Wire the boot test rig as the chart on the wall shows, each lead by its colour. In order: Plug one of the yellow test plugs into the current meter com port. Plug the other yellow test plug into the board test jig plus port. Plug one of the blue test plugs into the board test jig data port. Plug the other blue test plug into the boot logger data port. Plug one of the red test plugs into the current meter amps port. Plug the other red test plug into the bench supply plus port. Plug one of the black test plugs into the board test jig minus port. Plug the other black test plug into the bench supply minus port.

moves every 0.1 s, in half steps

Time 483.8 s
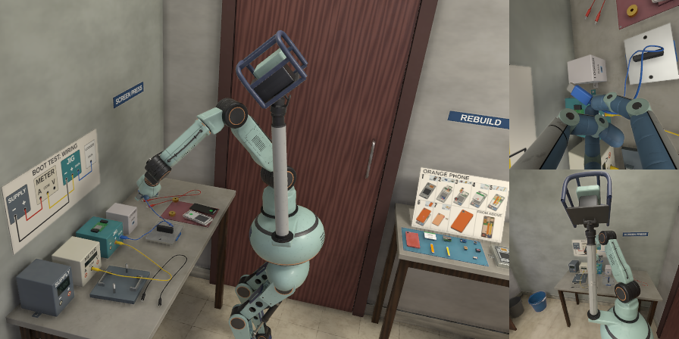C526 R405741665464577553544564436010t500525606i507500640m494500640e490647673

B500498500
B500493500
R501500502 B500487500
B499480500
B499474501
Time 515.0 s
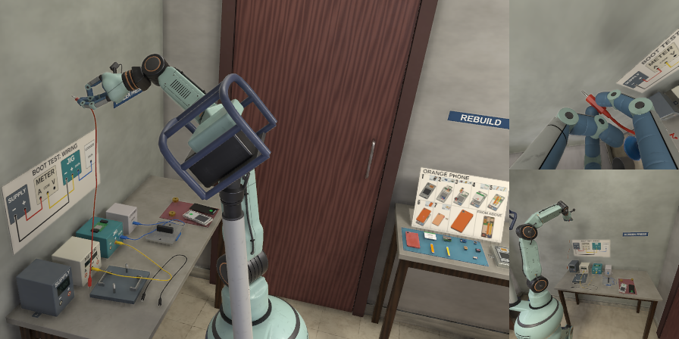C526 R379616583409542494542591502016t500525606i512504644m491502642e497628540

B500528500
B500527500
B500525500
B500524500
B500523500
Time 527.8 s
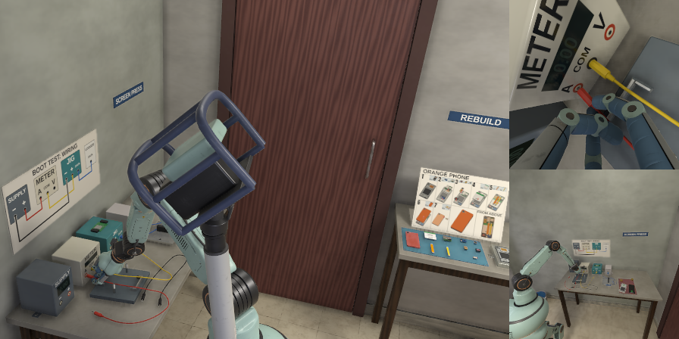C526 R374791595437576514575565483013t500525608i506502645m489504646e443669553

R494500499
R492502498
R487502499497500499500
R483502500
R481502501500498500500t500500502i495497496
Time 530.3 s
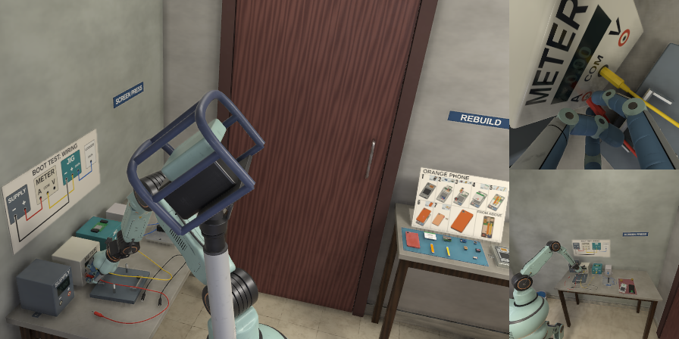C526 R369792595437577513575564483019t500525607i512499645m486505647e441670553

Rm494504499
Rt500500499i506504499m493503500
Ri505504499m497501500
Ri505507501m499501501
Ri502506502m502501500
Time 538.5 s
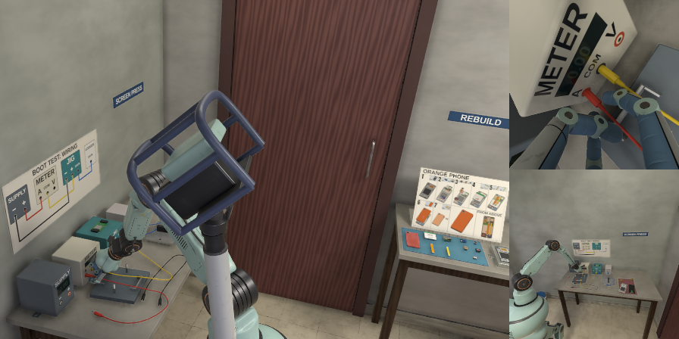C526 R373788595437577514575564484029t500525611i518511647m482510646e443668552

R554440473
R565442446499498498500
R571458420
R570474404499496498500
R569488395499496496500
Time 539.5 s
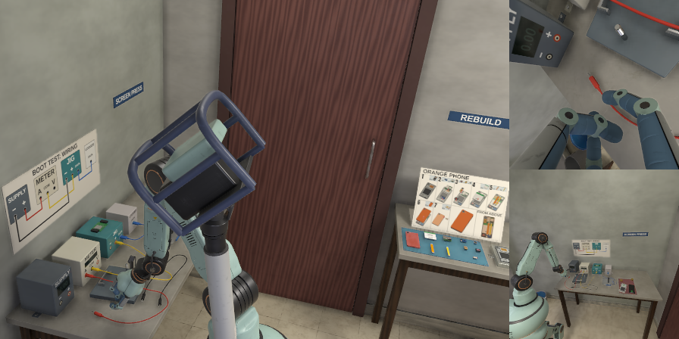C526 R403783555439579510577562487028t500525611i518511647m482510646e454647534

R488546489
R490526500
hold
R500502500
hold
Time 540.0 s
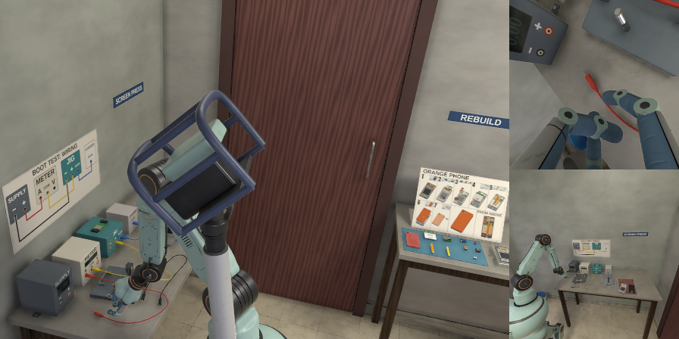C526 R401788554439579510578562487029t500525611i518511647m482510646e448652536

hold
R497502502
R492508503501502502500
R482516502501504504500
R470526501501504504500
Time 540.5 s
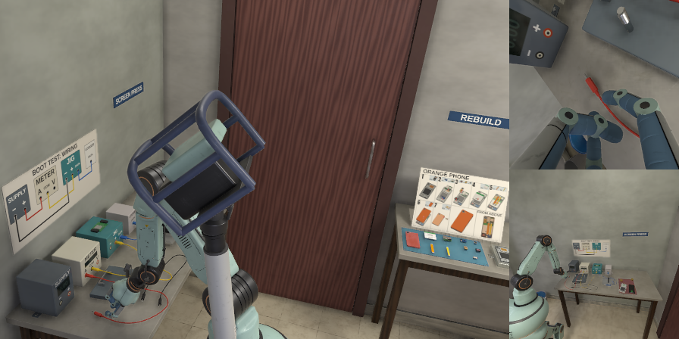C526 R398790555438578511576563486029t500525611i518511647m482510646e446655537

R468532500499504503500
R476532500501502502500
R487528499501502502500
R496524498
R500518500
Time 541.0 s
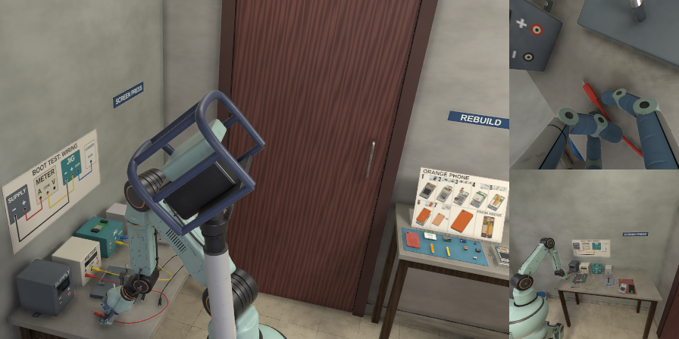C526 R393798555437577513575564485027t500525611i517508646m482509646e439663539

Ri501501500m500501501
Ri503505502m500504502
Ri504508503m500507503
Ri502509503m503507502
Ri488496495m512498496
Ri486495493m514495493
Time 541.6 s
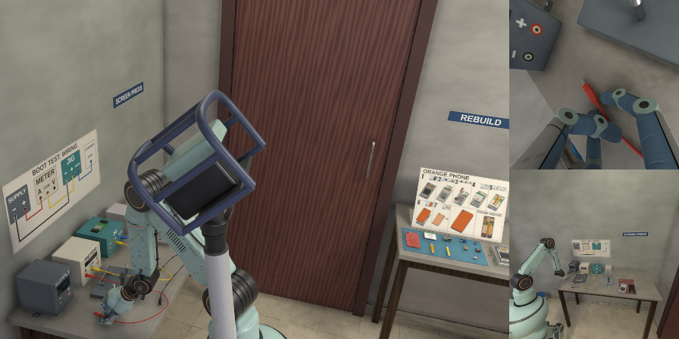C526 R394798555437577513575564485024t500525611i516508646m486508646e438663539

Rm510495494
Rm507497496
Ri493498496m507499496
Ri492498495m509499495
Rt500500497i491498495m509498495
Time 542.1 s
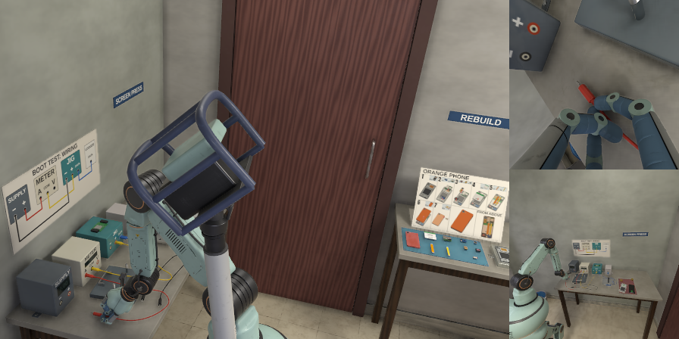C526 R393799555437577513575564485013t500525611i508504641m493504642e438664540

Rm510498495
Rt500500497i490498494m510498494
Rt500500498
hold
hold
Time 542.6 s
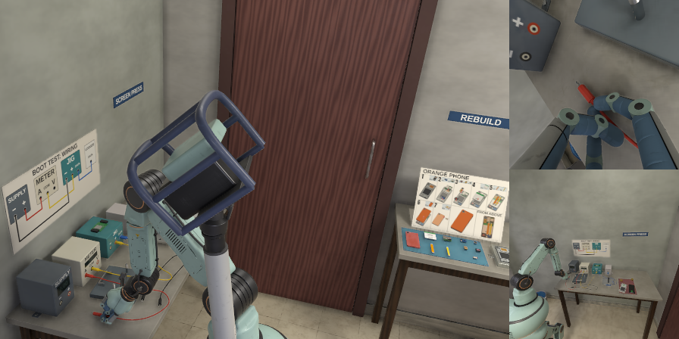C526 R393799555437577513575564485012t500525607i508503641m493504641e438664540

Rt500500501i491498496m508498496
Rt500500502i489495493m511494492
hold
hold
Rt500500498i489499494m511498493
hold
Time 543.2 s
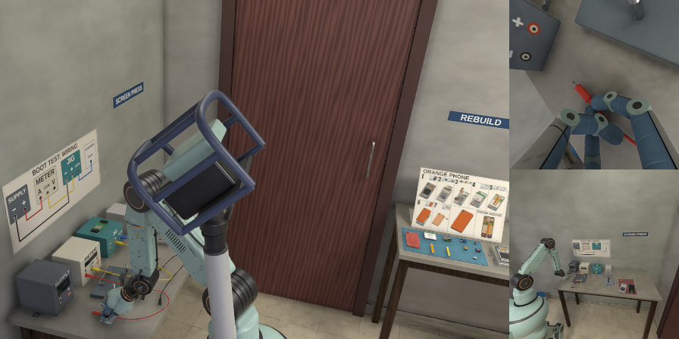C526 R393799555437577513575564485011t500525608i508500640m493500640e438664540

Rm511499494
hold
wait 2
R504484502
R506464505
R506436505500498500500
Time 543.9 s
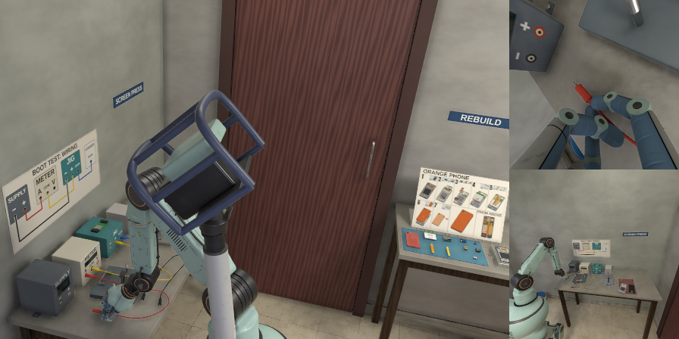C526 R394795555437577513575564485011t500525607i508500640m493500640e441660539

R504412502500496500500
R504392502500492500500
R504384502500488500500
R502384503500488500500
R502392503500488500500
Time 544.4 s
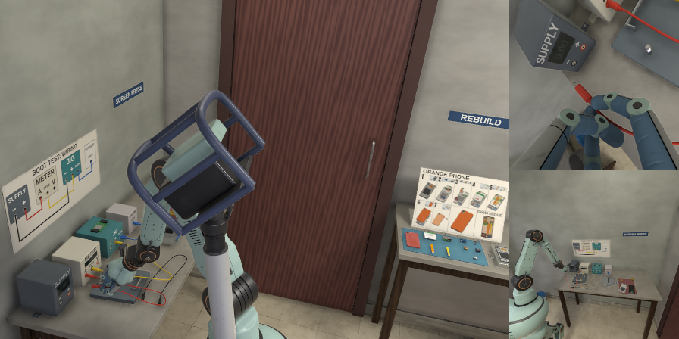C526 R395766556436576508576564491011t500525607i508500640m493500640e463639526

R502404503500488500500
R501408502500488500500
R499404498500488500500
R499400496499486498500
R500390493499484498500
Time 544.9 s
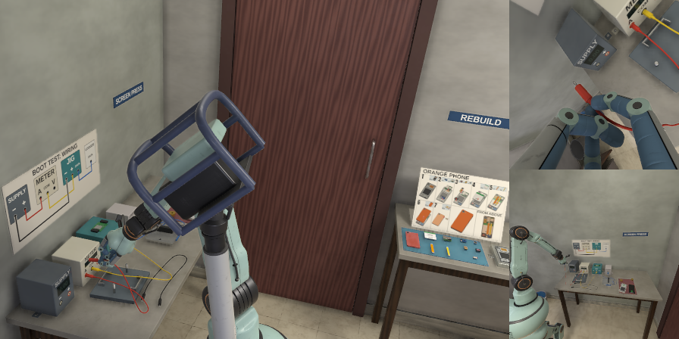C526 R395738556435576501576565500011t500525607i508500640m493500640e481630512

R499384491499484498500
R495380486500484500500
R494382480500484500500
R492384474498484501500
R490386468497484499500
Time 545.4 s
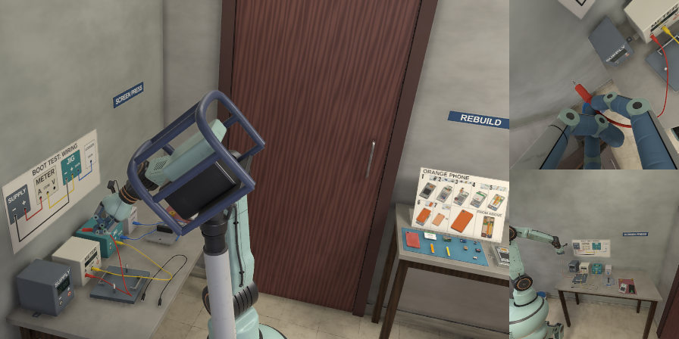C526 R394709552436577492576564510011t500525607i507500640m493500640e494628501

R491400451499484498500
R491420434500486500500
R496460416
R500504408498496501500
R508548419
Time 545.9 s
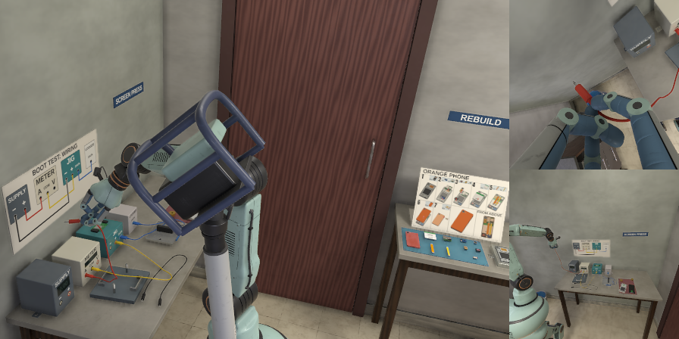C526 R393690531438577485575564518011t500525607i507500640m493500640e505627496

R514584439
R521606464
R526614485
R524618503499502498500
R519618516499504498500
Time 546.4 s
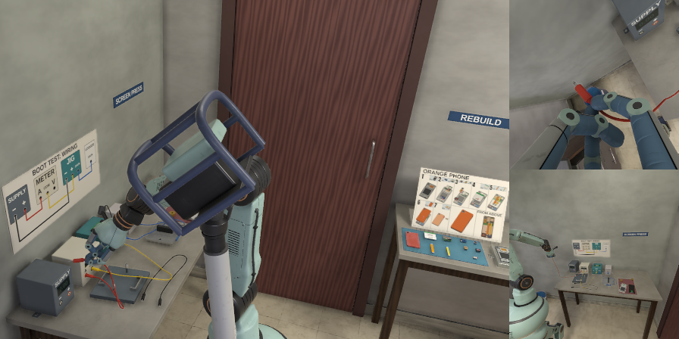C526 R398718523438577485575564518011t500525607i507500640m493500640e505627498

R509616530499506498500
R499612544498508497500
R488606557497512495500
R482598566495514496500
R476592572495514496500
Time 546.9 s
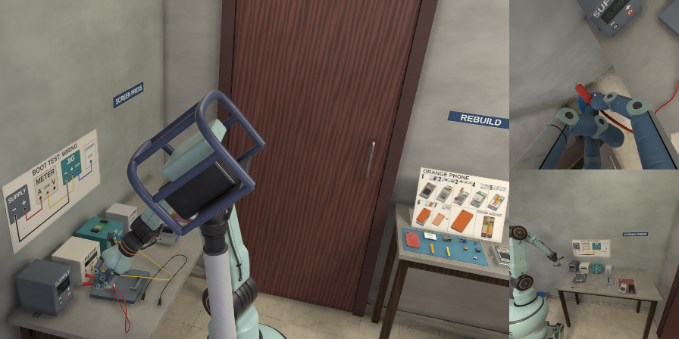C526 R397749536439578487578562508011t500525607i507500640m493500640e479631513

R472588575494516495500
R471588578494520495500
R471586578494520495500
R470586576494522495500
R467588576492524496500
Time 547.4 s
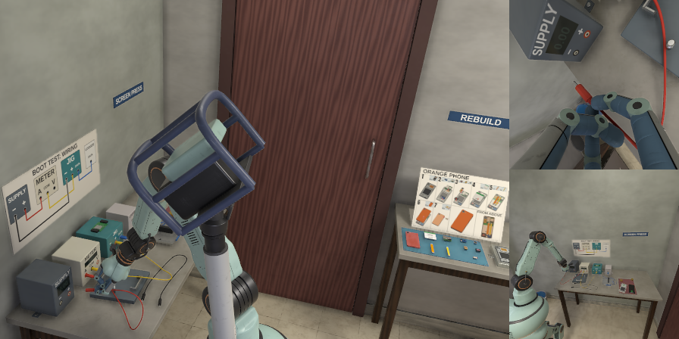C526 R390774557442581492581557490011t500525607i507500640m493500640e455646534

R464582561493520497500
R462574548496514498500
R468554527
R476532511
R488512503501502502500
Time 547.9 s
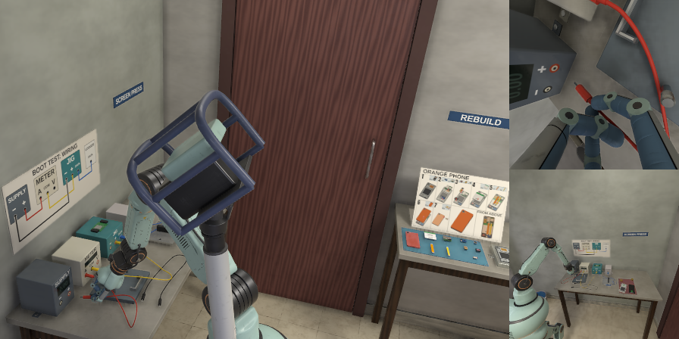C526 R382792568443582495581555479010t500525607i507500640m493500640e444662545

hold
hold
hold
hold
hold
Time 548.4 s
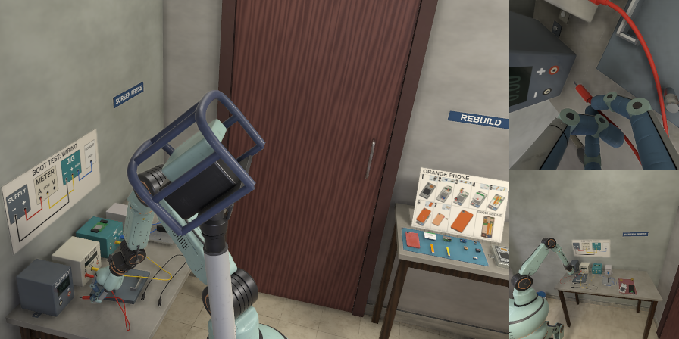C526 R381792568443582496580555479010t500525607i507500640m493500640e443662545

hold
hold
hold
hold
hold
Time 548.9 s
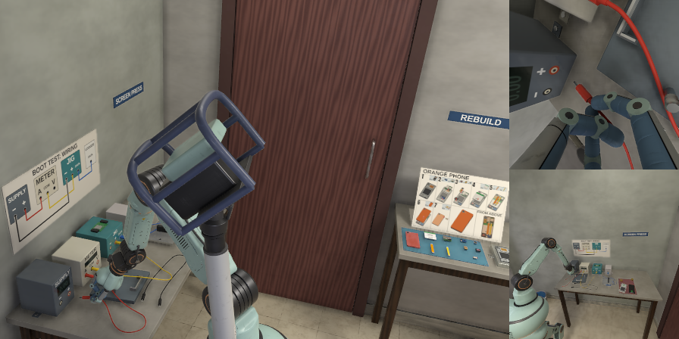C526 R381792568443582496580555479010t500525607i507500640m493500640e443662545

hold
hold
hold
R493500500502504511500
R486500500503508522500
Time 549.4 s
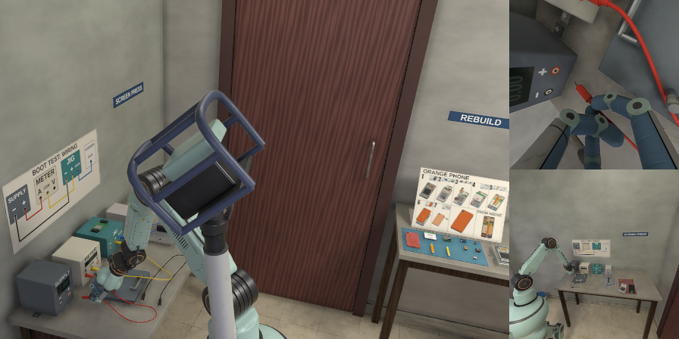C526 R381792568442581496580556479010t500525607i507500640m493500640e443662545

R477502499505510528500
R476502500505512528500
R486502500505508518500
hold
hold
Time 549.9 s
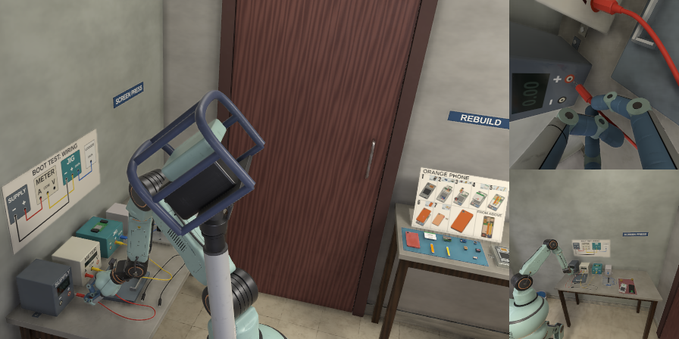C526 R376792568426568504565572475010t500525607i507500640m493501640e440666546

hold
R496498498498504501500
R492498498498508501500
R490500500500506500500
R488500501500504500500
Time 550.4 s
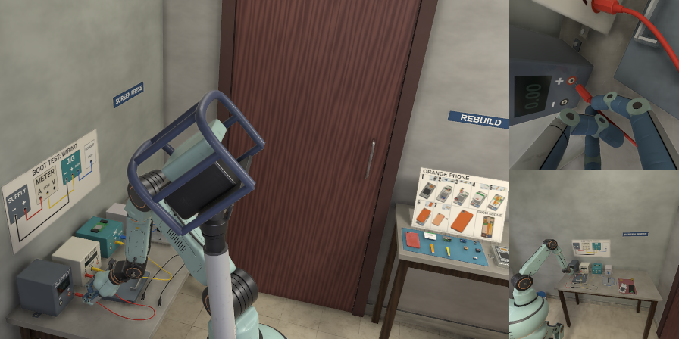C526 R375792568426567506564572473010t500525607i507500640m493501640e439666545

R488500503
R489500502
R491500501
hold
hold
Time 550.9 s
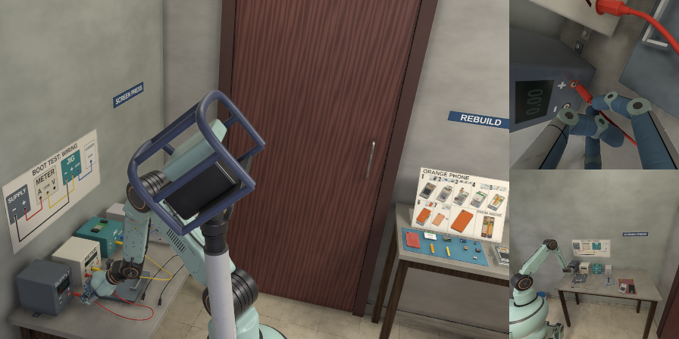C526 R372792568426567507563572472011t500525607i508501640m493501640e439667545

R496500501
hold
hold
R502500499
R506500498500498500500
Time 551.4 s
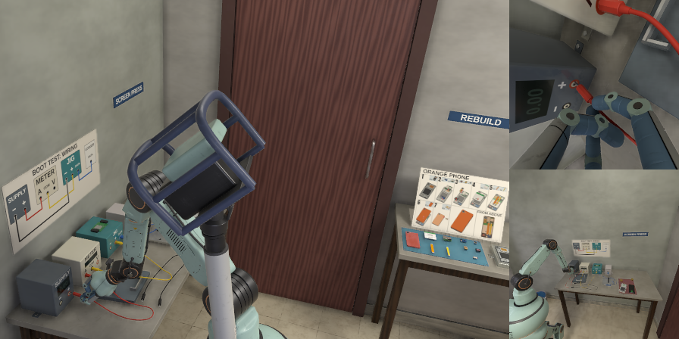C526 R372792568426567507563572472010t500525607i508501640m494501640e439667545

R505502497500494500500
R504504495500492500500
R501502497
R496500501
R494500502
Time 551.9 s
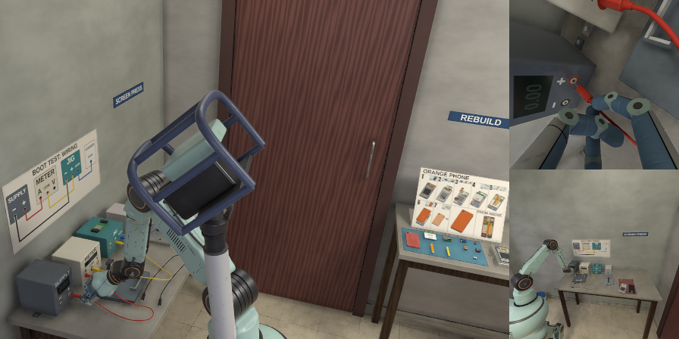C526 R373792567426567504564572474010t500525607i508501640m494501640e439667545

R494500502
R491500501
R489500502
hold
hold
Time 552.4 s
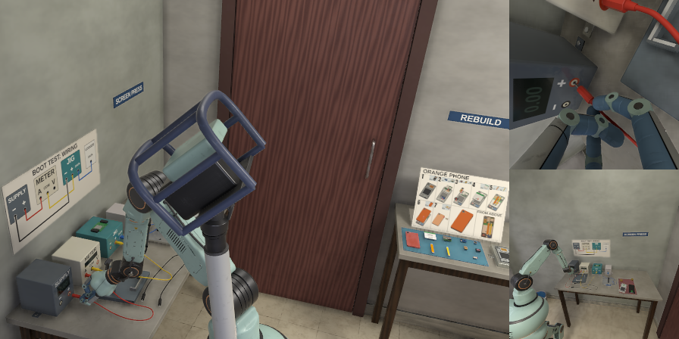C526 R372792568426568504565572474011t500525607i508502640m494503640e438668545

R498500501
R504498499t500500501
R506498501
R506498501t500500502
R504498502t500500502
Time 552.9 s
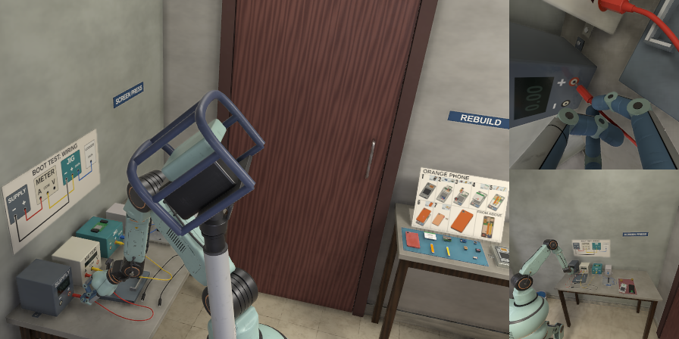C526 R373792568426567504564572474011t500525608i508501640m494501640e439667546

hold
hold
hold
R500498500
R498498501
R497498502
